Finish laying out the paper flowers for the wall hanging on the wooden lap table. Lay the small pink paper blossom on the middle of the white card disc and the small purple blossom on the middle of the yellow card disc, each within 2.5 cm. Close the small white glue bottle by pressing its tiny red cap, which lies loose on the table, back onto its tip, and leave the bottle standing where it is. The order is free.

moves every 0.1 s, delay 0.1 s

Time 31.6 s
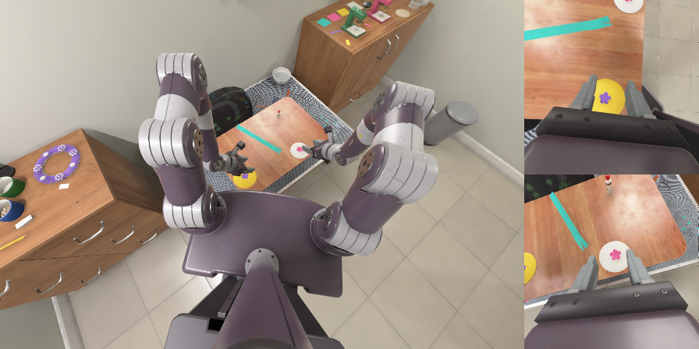C568 R557686359465571561587500550051e574576317 L486686332549582530553500415051e457573335

done
